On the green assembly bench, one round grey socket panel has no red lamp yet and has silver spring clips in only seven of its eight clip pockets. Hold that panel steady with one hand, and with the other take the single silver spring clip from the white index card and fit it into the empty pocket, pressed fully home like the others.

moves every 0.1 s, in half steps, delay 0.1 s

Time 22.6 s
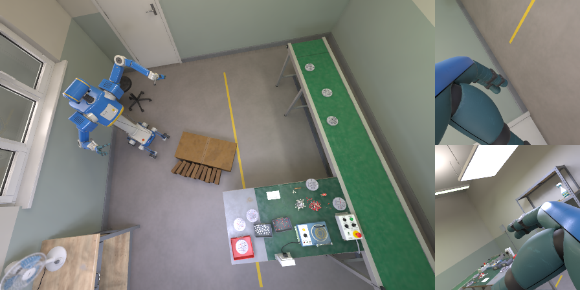C571 R200831359597504523523463410096t515488623i521606624m504606625e078879392 L290861586446572543418468452096t515512623i521394624m504394625e224781577

hold
B500503499
B500508498
B500514496
B501520495
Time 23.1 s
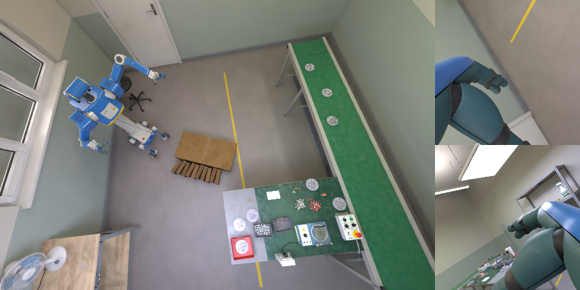C571 R200831361597504523523464410096t515488623i521606624m504606625e079879396 L290860588446572544418468452096t515512623i521394624m504394625e225781581

B501526494
B501533492
B501538491
B502542490
B502547489
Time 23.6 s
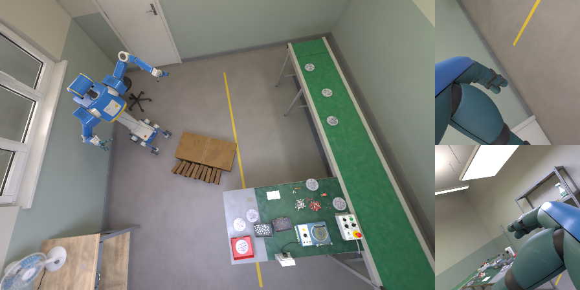C571 R204831373598504520520464409096t515488623i521606624m504606625e085879410 L300860597447572545417468454096t515512623i521394624m504394625e235782592

B502551487
B503556486
B503560485
B503564484
B503568483
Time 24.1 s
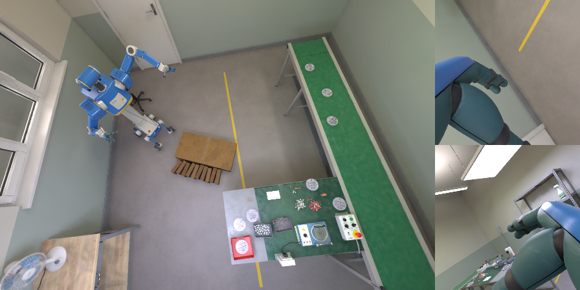C571 R213831393599504516516464408096t515488623i521606624m504606625e095879436 L320860613450572548415468458096t515512623i521394624m504394625e254782610

B503569483
B503572483
B504575482
B504576481
B504576481
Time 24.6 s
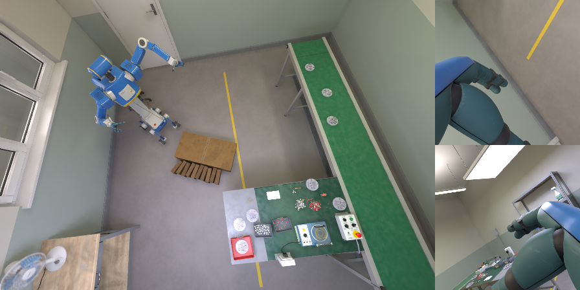C571 R227831420599504510510464407096t515488623i521606624m504606625e112879470 L347860632453572551412468464096t515512623i521394624m504394625e281782634

B503578481
B504577481
B504578481
B504576481
B503575482
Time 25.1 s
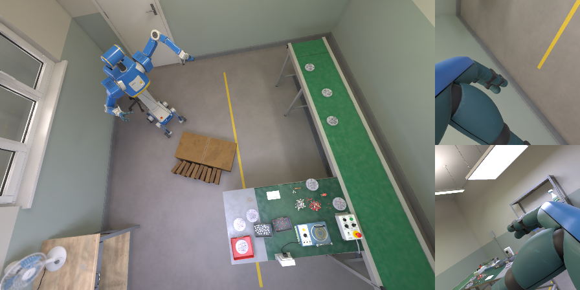C571 R242831445600504503505464407096t515488623i521606624m504606625e133879506 L376860650456572553410468469096t515512623i521394624m504394625e313782657

B503572482
B503572483
B503569483
B503566484
B503561485
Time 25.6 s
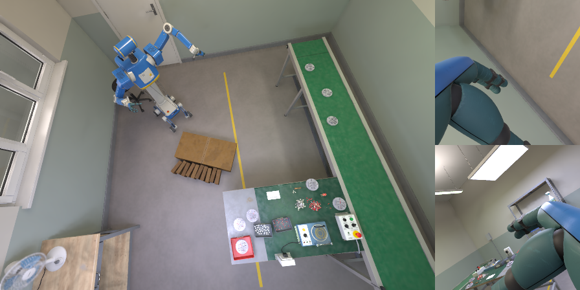C571 R262831473600504496498464407096t515488623i521606624m504606625e154879538 L409860668460572556408468476096t515512623i521394624m504394625e344782678

B503558486
B502554487
B502550488
B502544489
B502539490
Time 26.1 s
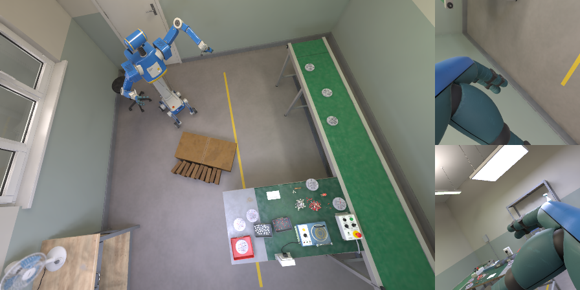C571 R276831491600504492494464407096t515488623i521606624m504606625e172879562 L432861678462572558407468480096t515512623i521394624m504394625e369781692

B501534491
B501528493
B501522495
B501516496
B500511497
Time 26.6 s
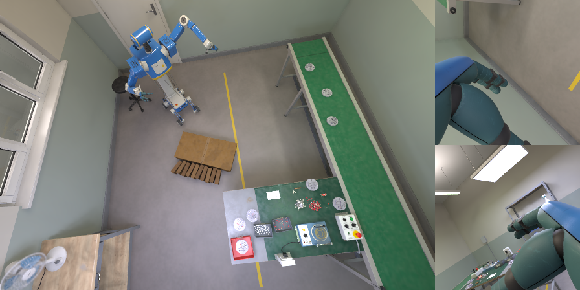C571 R286831502599504488491463407096t515488623i521606624m504606625e183878575 L449861685464572559407468483096t515512623i521394624m504394625e383781699

hold
B501502500
B504503500
B506506499
B509509498
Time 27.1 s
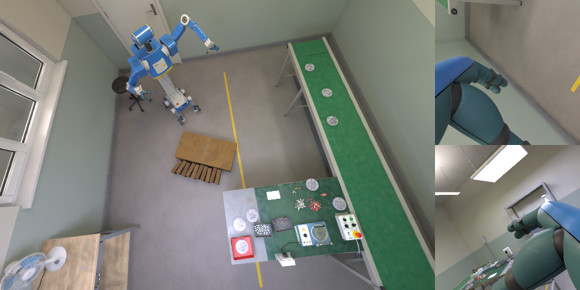C571 R287831504599504488490464407096t515488623i521606624m504606625e186878578 L451860685465572560407468483096t515512623i521394624m504394625e387781701

B511512497
B514515497
B517517497
B520520496
B522522495
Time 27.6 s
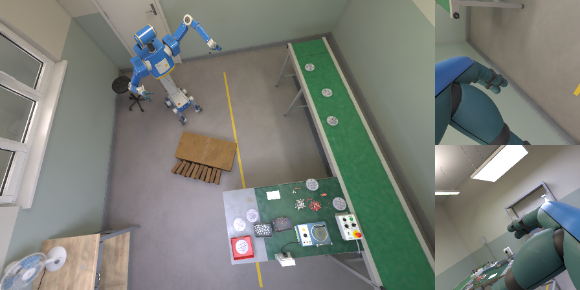C571 R295831503599504487489464408096t515488623i521606624m504606625e195879578 L460860683465572560406468484096t515512623i521394624m504394625e396782699

B524525495
B527527494
B530530494
B532532493
B533535493
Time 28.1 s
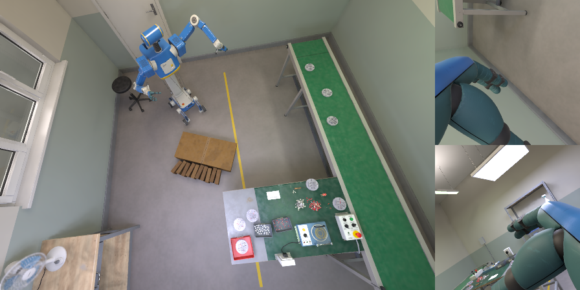C571 R311831501599504485487464408096t515488623i521606624m504606625e212879578 L480860678467572561406468486096t515512623i521394624m504394625e416782695

B536537493
B538539492
B540540491
B542542491
B544545491
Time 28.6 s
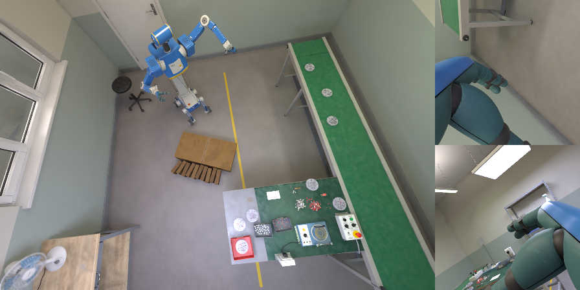C571 R332831499598504482485464408096t515488623i521606624m504606625e237879578 L505860671468572561406468489096t515512623i521394624m504394625e444782690

B545546491
B547548490
B549549490
B550550490
B550551490
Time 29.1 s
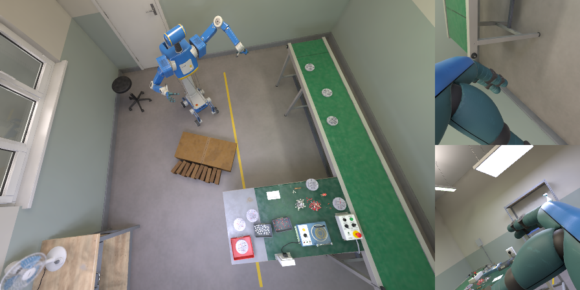C571 R363831494598504479482464409096t515488623i521606624m504606625e269879577 L543860660470572563406468492096t515512623i521394624m504394625e480782681

B552553489
B553553489
B554554489
B555555489
B555556488
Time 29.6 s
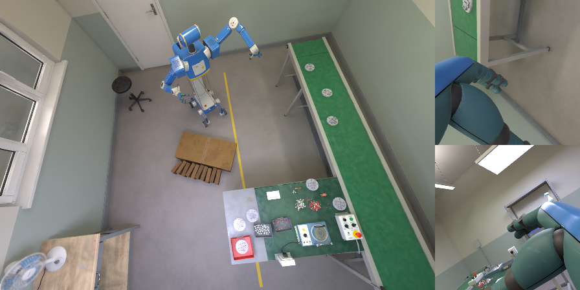C571 R396831487597504475478464409096t515488623i521606624m504606625e305879574 L582860646473572564405468496096t515512623i521394624m504394625e520782670

B556557488
B556557488
B557557488
B556556489
B555556489
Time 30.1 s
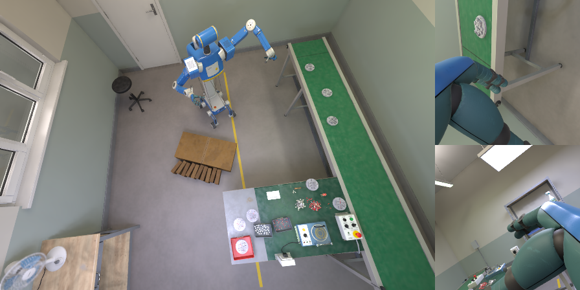C571 R431831479596504471474464411096t515488623i521606624m504606625e343879569 L623860630476572565405468500096t515512623i521394624m504394625e562782656

B556556488
B556556488
B555555489
B555556489
B554555489
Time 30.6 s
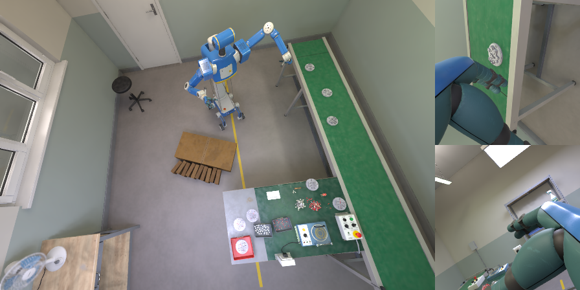C571 R461831470594504467471464412096t515488623i521606624m504606625e381879563 L659861614478572566405468503096t515512623i521394624m504394625e603782641

B553554489
B551552489
B551551489
B549549490
B548549490
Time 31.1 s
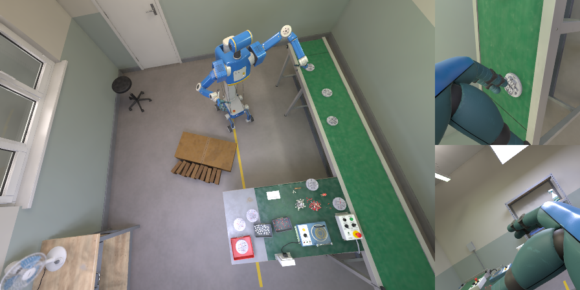C571 R497831459593504463467463413096t515488623i521606624m504606625e417879556 L701861593481572567406468508096t515512623i521394624m504394625e642782625

B546547490
B545546490
B544544491
B542543492
B540541492
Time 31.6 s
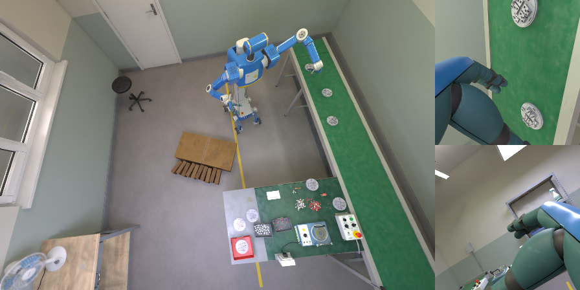C571 R522831450592504460464463414096t515488623i521606624m504606625e448879549 L730861577483572567406468511096t515512623i521394624m504394625e675782609

B537538492
B536535492
B534534493
B531532494
B529530494
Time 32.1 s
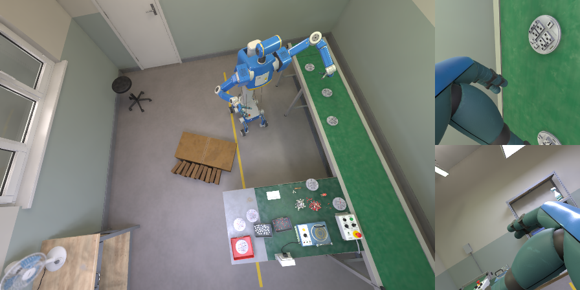C571 R546831440590504457462463415096t515488623i521606624m504606625e472879542 L758861561485572568406468513096t515512623i521394624m504394625e702781596

B527527494
B524524495
B521522496
B518519496
B516517496
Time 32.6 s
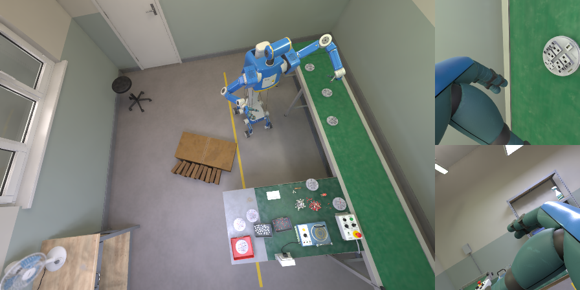C571 R562831433590504456460463416096t515488623i521606624m504606625e490879536 L776861550486572568407468515096t515512623i521394624m504394625e720781586

B513514497
B511511498
B509508499
B506506499
hold
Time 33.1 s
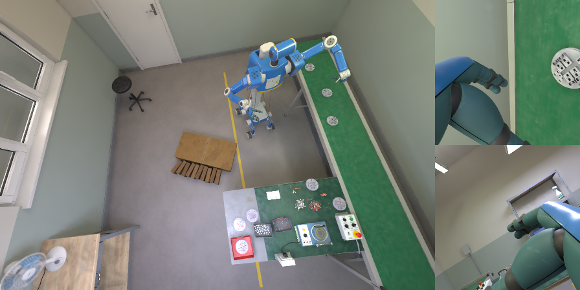C571 R569831430589504455459463416096t515488623i521606624m504606625e498879534 L784861545487572568407468516096t515512623i521394624m504394625e729781581

B502501499
B507500499
B515500497
B523501496
B530502495
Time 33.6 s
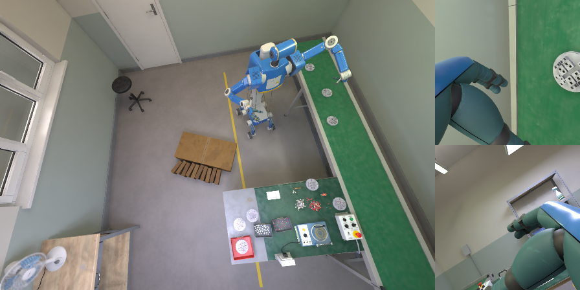C571 R570830428589504454459463417096t515488623i521606624m504606625e500879531 L786860542488572568407468517096t515512623i521394624m504394625e731781577

B537502494
B543502492
B549502491
B555502490
B559502489
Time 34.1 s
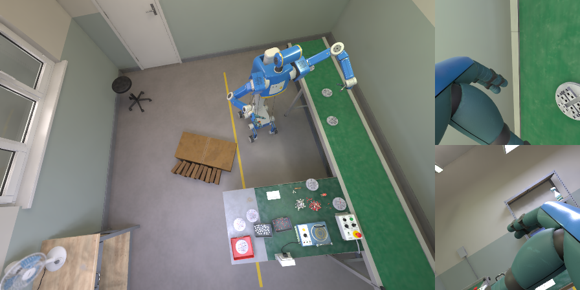C571 R575831410588504452457463418096t515488623i521606624m504606625e507879515 L794860518489572568407468519096t515512623i521394624m504394625e739782556

B565502488
B568503488
B571503488
B574503487
B574503486
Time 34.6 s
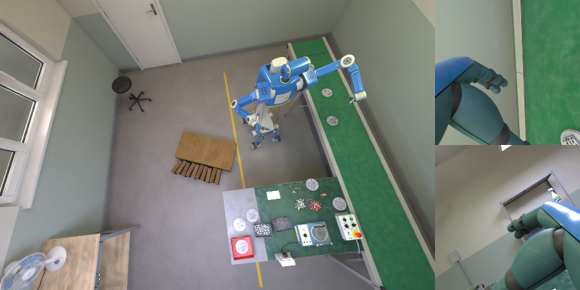C571 R581831380586504448453463420096t515488623i521606624m504606625e518879488 L804860479492572569408468523096t515512623i521394624m504394625e752782519

B574503486
B575503487
B574503487
B574503487
B570502487
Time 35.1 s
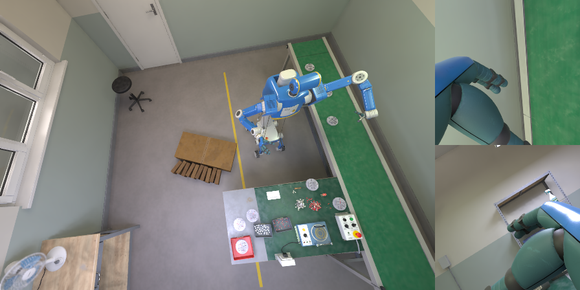C571 R587831345583504444449463422096t515488623i521606624m504606625e530879456 L815860433495572569409468527096t515512623i521394624m504394625e764782476

B567502488
B564503488
B559503489
B555502490
B549502491
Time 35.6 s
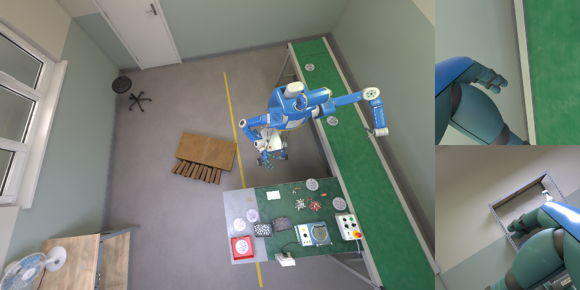C571 R590831317581504441446464424096t515488623i521606624m504606625e538879428 L822860395498572569410468531096t515512623i521394624m504394625e773781437

B542502493
B536502494
B529501495
B522501496
B513501497
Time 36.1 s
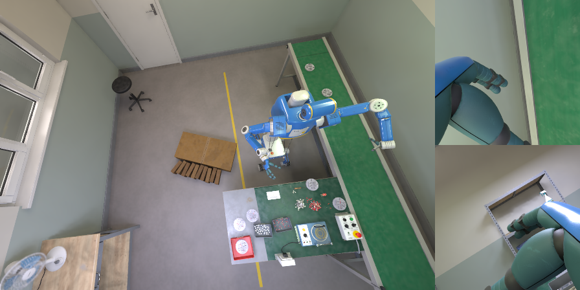C571 R593831294579504439444464426096t515488623i521606624m504606625e543879410 L826861367500572569411468533096t515512623i521394624m504394625e778781413

B506500498
hold
hold
hold
hold
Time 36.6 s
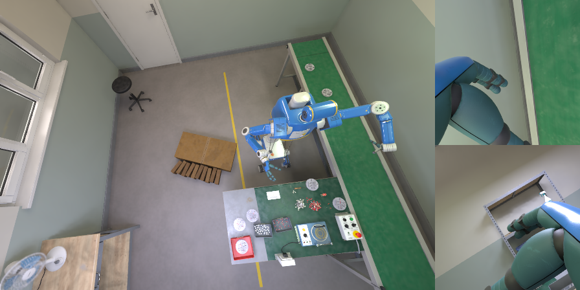C571 R592831292579504438444463426096t515488623i521606624m504606625e543879408 L826860363501572569412468534096t515512623i521394624m504394625e779781409

hold
hold
hold
hold
Ri499500500m500496500
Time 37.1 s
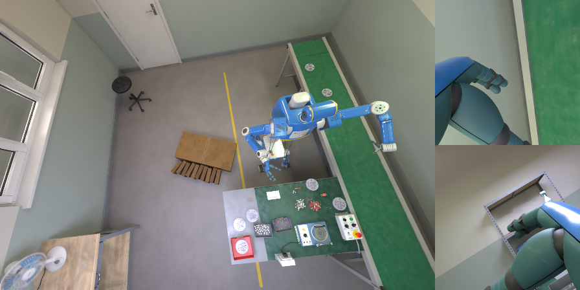C571 R592831292579504438444464426096t515488623i521606624m504606625e543879407 L826860362501572569412468534096t515512623i521394624m504394625e779782409

Ri497500500m500476497
Ri496500500m501449480
Ri495500500m502445456
Rm502466457
Rm501488473
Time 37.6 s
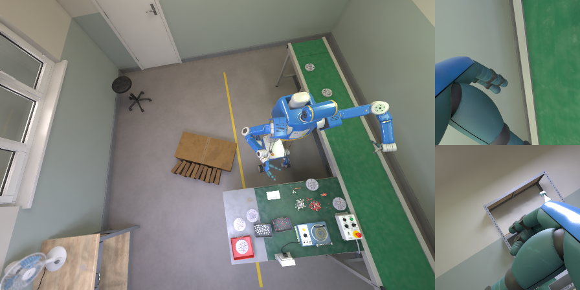C571 R592831292579504438444464426083t515488623i518605624m505566614e543879407 L826861362501572569412468534096t515512623i521394624m504394625e779782409

hold
Rm500499495
hold
hold
hold
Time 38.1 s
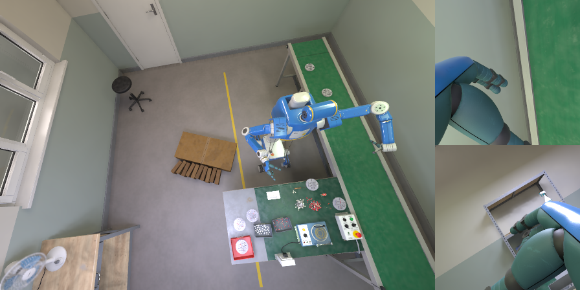C571 R592831292579504438444464426072t515488623i515605624m506544576e543879407 L826860362501572569412468534096t515512623i521394624m504394625e779782409

Lt514491502i501494498m500497500
Lt545464498i502482491m500486497
Lt559434481i504473484m500477494
Lt541414461i504470477m500466485
Lt502418453i503480483m500471484
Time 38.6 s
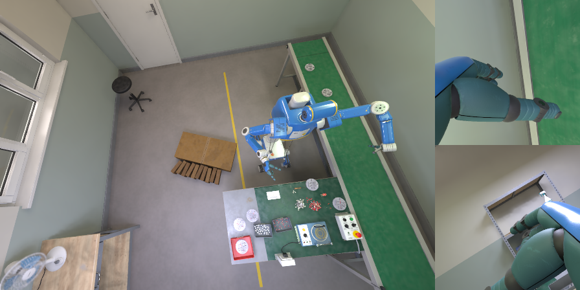C571 R592831292579504438444464426072t515488623i515605624m506544575e543879407 L826860362501572569412468534086t559481622i523379617m504380623e779782409

Lt480445467i502489489m500478484
Lm500489490
Lt490492496
Lt494497500i500497496
hold
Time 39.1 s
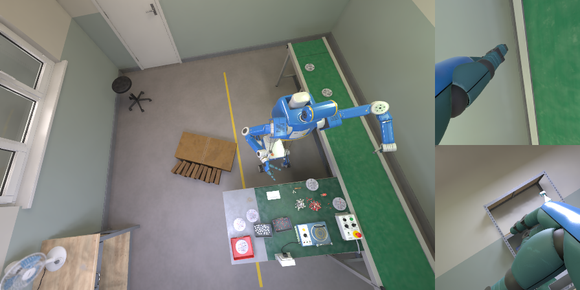C571 R592831292579504438444464426072t515488623i515605624m506544575e543879407 L826860362501572569412468534029t558397575i526360601m504347603e779782409

hold
Lt499499499i501497496e509514510
Lt501500499e516530519
Le519538522
Lt500500499e518536520
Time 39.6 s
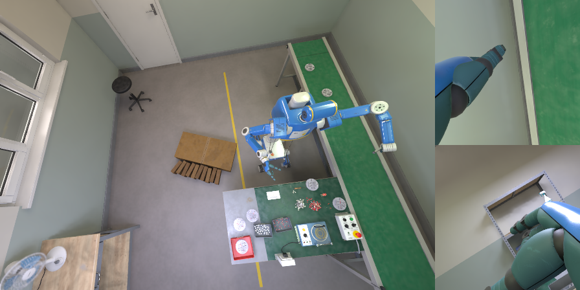C571 R592831292579504438444464426072t515488623i515605624m506544575e543879407 L826860362501572569412468534028t556396574i527360601m504347602e780784411

Rt500502501i500496501 Lt499500500e515530516
R499504497503500499500t500512502i500483499 L491500496500504500500
R501514492507500498500t500512501i500483497 L482504491499508502500
R507528481514500497500t500513501i500486492 L465508478497518503500
R511544470521500495500t500508500i501487484 L446514467496528505500
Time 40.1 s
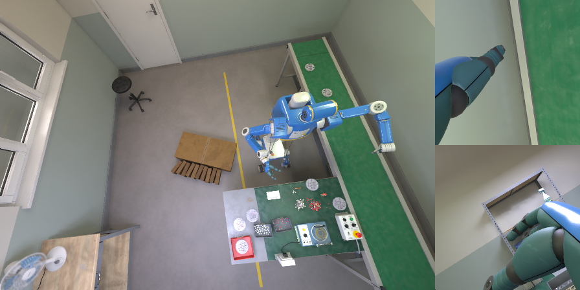C571 R593833290579506438443466425054t515497625i515588622m506544575e544879407 L824862361503573569413467538028t555396574i527359601m504347602e783790414

R516558463526502493500i501489487 L433520457495534507500
R521564463529502492500t500500497i501490491 L428524453495536507500
R522566464530502494500t500504493i501491498 L431526452493536508500
R524566466531504497500t500510486i501488500 L430526454495538509500
R525566469531506497500t500511484i501493500e522520464 L430524454495538509500
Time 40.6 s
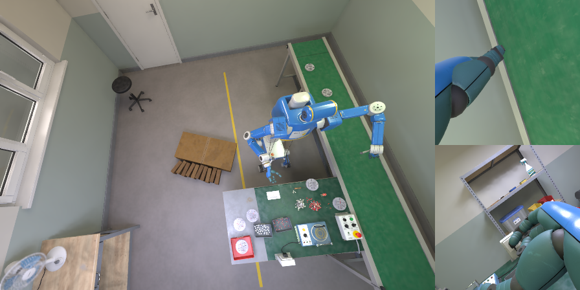C571 R598849281578515440441488420035t516507621i517570608m506544575e548885399 L808868349518576562431465563028t555396574i527359601m504347602e785795415

R526568471531506497500t501510488i501495500e525520462 L428524453493538508500
R523568473530506499500t501509494i500497500 L430524454493536508500
R523568474530508499500t501510498 L429524456495536509500
R524566477530510501500t501511499 L430524454495536507500
R522566481527510502500t501509500 L432524455495538507500
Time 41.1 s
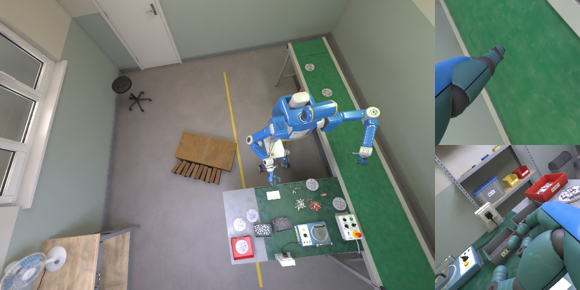C571 R604866274576528441437509423016t517522607i518563608m506544575e555891390 L793874338531580551455465582028t555396574i527359601m504347602e790814413

R522566483528512504500t500503498i501493497m500500498 L430526454495538509500
R518566486528514506500t500501500i500499500m500500499e533514470 L429524456495538509500
R516562487525514507500t500501500i500501500 L431524457493536508500
R512562490524516509500t500502499i500499499 L431524457493536508500
R512558492522518510500t501502500i500501500m500500501 L432524455493538508500
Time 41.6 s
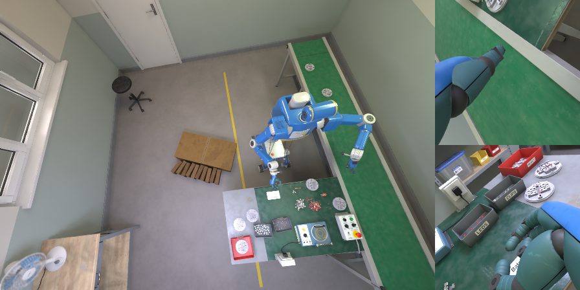C571 R609885269567546442427525436007t517530606i518562608m506544574e564895382 L774882324540585534490468594028t555396574i527359601m504347602e791828405

R509552493519520512500 L434524455495538507500
R504550495518522513500 L432526455495538509500
R500544496516522515500e530508477 L434524455493536508500
R497542497513522516500e527506480 L433524457493536508500
R493540495510522519500e528506483 L431524457493538506500
